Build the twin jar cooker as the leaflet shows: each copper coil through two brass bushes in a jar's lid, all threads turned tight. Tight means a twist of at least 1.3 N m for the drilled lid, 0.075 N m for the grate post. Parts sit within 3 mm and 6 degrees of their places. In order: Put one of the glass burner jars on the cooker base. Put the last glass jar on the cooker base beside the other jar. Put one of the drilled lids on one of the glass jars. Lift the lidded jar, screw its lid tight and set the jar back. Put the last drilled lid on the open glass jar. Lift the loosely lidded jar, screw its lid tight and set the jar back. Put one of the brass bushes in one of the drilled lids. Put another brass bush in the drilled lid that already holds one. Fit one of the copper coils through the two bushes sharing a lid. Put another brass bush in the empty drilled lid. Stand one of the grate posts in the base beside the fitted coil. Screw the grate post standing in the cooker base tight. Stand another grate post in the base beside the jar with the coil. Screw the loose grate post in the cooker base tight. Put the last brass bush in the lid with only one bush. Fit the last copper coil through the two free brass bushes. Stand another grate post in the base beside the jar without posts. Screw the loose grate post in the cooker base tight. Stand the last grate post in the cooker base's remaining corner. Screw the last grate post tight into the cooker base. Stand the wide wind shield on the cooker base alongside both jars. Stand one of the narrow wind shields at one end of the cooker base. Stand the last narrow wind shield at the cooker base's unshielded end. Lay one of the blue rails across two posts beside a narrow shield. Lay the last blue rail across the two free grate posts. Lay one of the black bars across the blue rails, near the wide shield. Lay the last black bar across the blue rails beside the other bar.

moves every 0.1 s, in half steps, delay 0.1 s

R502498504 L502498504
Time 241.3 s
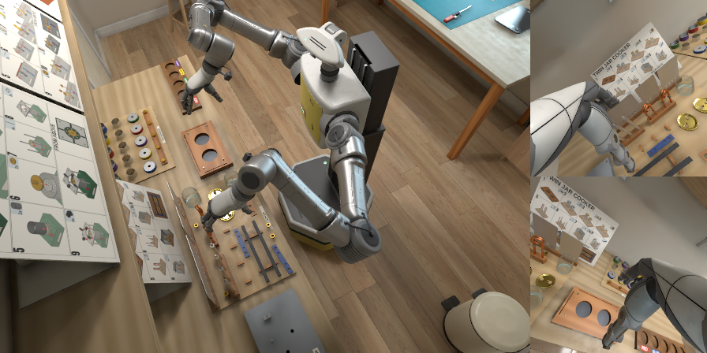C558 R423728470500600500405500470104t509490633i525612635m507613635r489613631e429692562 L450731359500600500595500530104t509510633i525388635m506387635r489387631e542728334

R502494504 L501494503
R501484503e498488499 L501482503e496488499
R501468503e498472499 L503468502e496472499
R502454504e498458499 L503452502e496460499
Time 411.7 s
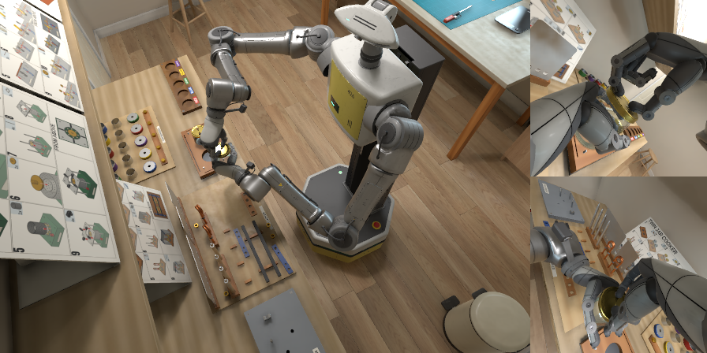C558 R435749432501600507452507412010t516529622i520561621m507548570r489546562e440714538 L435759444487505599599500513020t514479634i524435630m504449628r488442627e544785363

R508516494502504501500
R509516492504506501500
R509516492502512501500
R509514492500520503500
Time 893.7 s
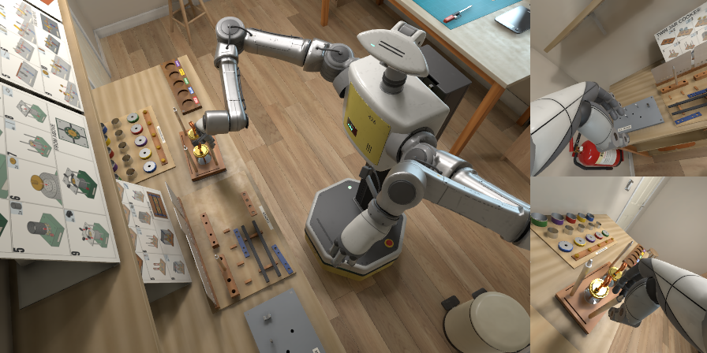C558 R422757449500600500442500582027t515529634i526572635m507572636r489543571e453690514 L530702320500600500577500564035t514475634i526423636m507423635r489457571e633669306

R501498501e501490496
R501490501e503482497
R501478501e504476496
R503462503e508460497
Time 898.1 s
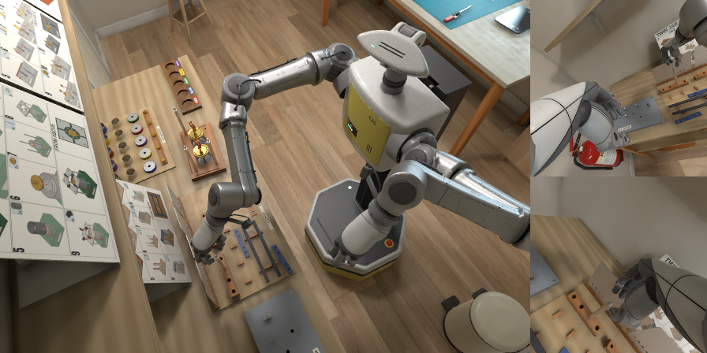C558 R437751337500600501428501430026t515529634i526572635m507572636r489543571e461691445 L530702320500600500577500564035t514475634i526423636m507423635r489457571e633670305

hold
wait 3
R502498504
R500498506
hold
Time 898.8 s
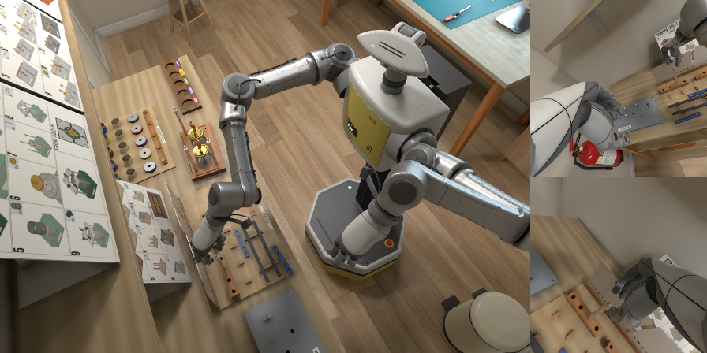C558 R437751337500600500428500430026t515529634i526572635m507572636r489543571e460691445 L530702319500600500577500564035t514475634i526423636m507423635r489457571e633670305

hold
hold
R503512503e502506494
R506528502e502512491
R504536504
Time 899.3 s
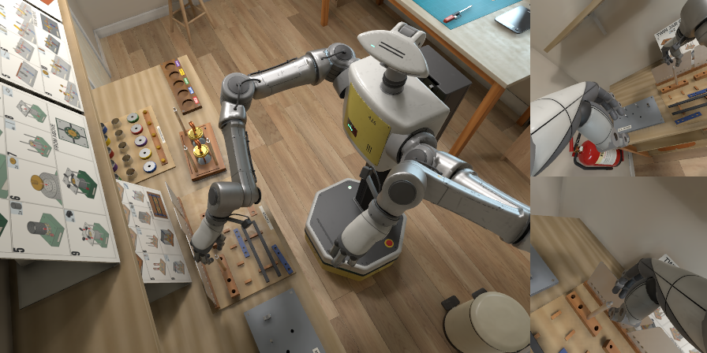C558 R437752337500600500428500430026t515529634i526572635m507572636r489543571e460691445 L530702320500600500577500564035t514475634i526423636m507423635r489457571e633670305

R502536504
R500534503
R500530503
R502518504
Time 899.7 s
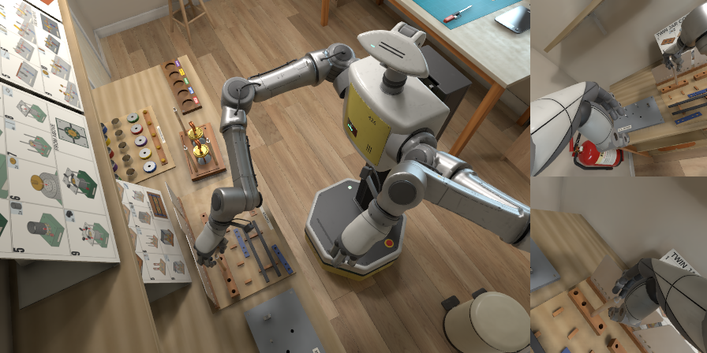C558 R437760337500600500428500430026t515529634i526572635m507572636r489543571e460697444 L530702319500600500577500564035t514475634i526423636m507423635r489457571e633670305

hold
hold
Rt500501500m500497499
Rt501504500i500496500m500494499
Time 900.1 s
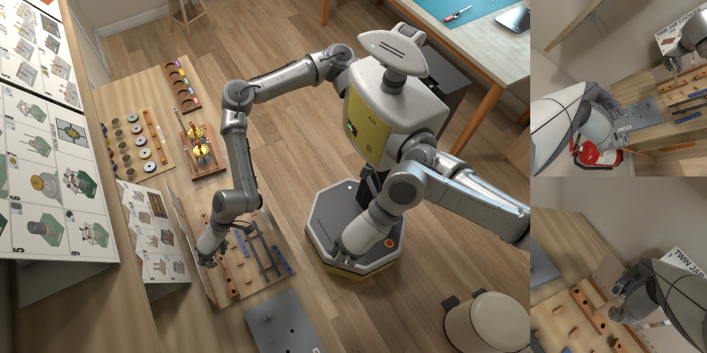C558 R437762337500600500428500430026t515530634i526572635m507571636r489543571e460697445 L530702320500600500577500564035t514475634i526423636m507423635r489457571e633670305

hold
Rt501504500i500496500m500496500
Rt501503500i500496500m500496500
Rt500503500i500496500m500496500
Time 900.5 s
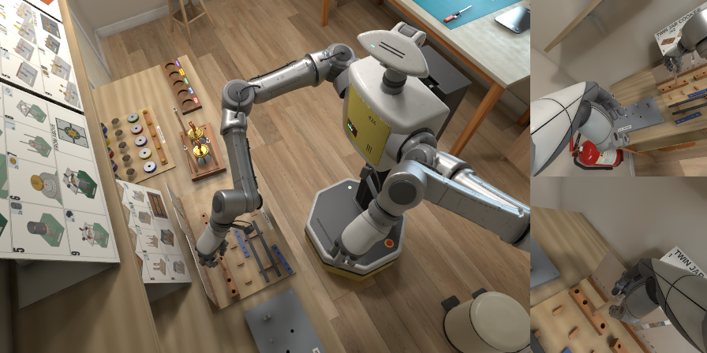C558 R437762337500600500428500430016t516534634i526568635m507565635r489543571e460697445 L530702319500600500577500564035t514475634i526423636m507423635r489457571e633670305

Rt500503500i500496500m500496500
Rt501503500i500496500m500496500
Rt501503500i500496500m500496500
Rt501503500i500496500m500496500
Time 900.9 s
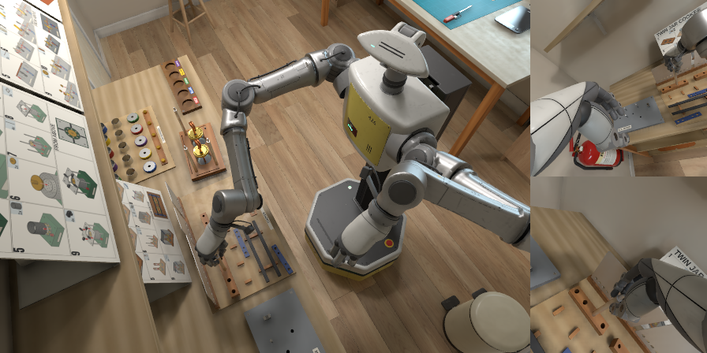C558 R437762337500600500428500430008t516537634i526563635m507560635r489543571e460697445 L530702319500600500577500564035t514475634i526423636m507423635r489457571e633670305

Rt500499500i499500500m500495500
Rt500504499i499498499m500499499
Rt501511496i499496498m500497497r500501498
Rt501514496i499495498r500500497
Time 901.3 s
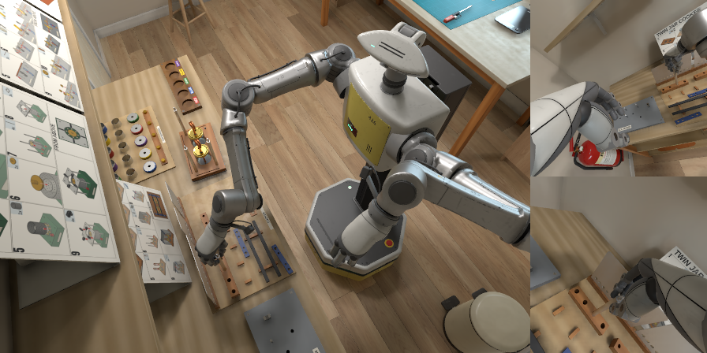C558 R437762337500600500428500430005t517538634i525561635m507558635r489544571e460697445 L530702319500600500577500564035t514475634i526423636m507423635r489457571e633670305

Rt501511496r500500497
Rt501510497i499493498r500500497
Rt500510497m499497499r500500497
Rt500510497r500500497
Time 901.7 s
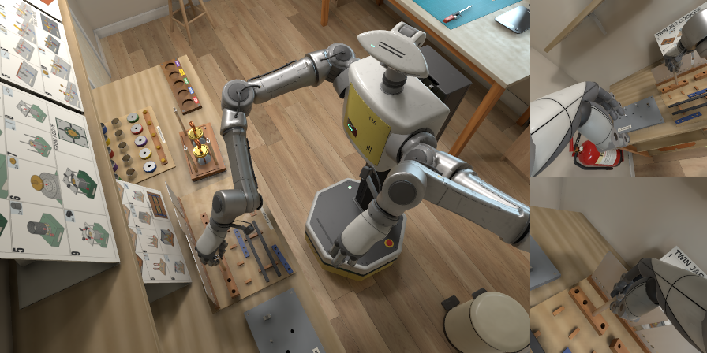C558 R437762337500600500428500430003t517540634i526562635m507557634r489544566e460697445 L530702319500600500577500564035t514475634i526423636m507423635r489457571e633670305

Rt500511497m500497499r500501497
R500496503t500510497i498492497r500501497
R500480503t500510497m500499500r500501497
R503462503t500510497
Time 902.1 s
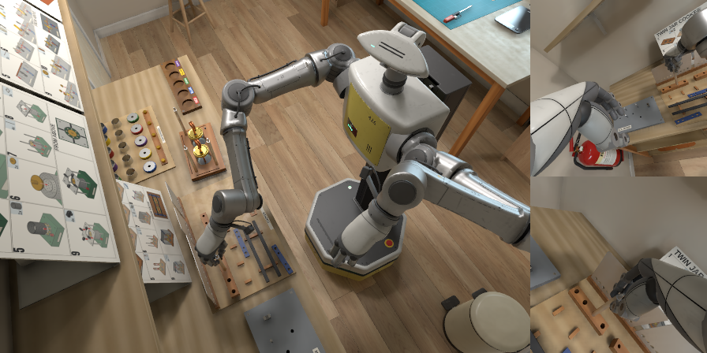C558 R437762337500600500428500430002t517540634i526562635m507556634r489545563e460697445 L530702319500600500577500564035t514475634i526423636m507423635r489457571e633670305

R503450505t500510497r500501498
R502450515500498500500t500511496i498491497m500498499
R500458548500494500500t500513496r500501499e484468542
R501468584500488500500t500514495i498490496m500497499e470470580
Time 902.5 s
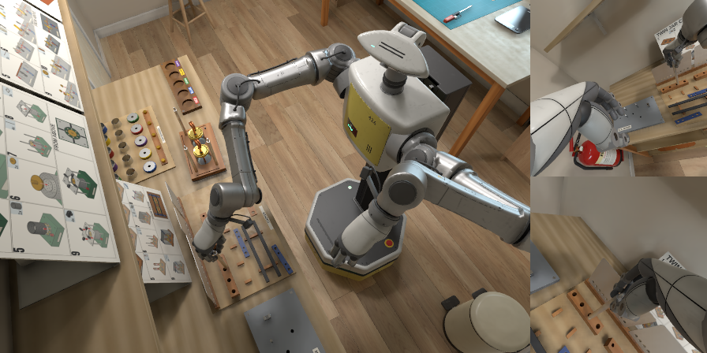C558 R437752341499600500430500429002t517541634i526562636m506556634r489546560e459691449 L530702319500600500577500564035t514475634i526423636m507423635r489457571e633670305

R500476609500486497500t500515495i497489496r500501500e464476607
R500480618500484497500t500515495i497488496m500496499e469480614
R502480619501484499500t500515495e477480616
R502478619501482499500t500514495e485482617
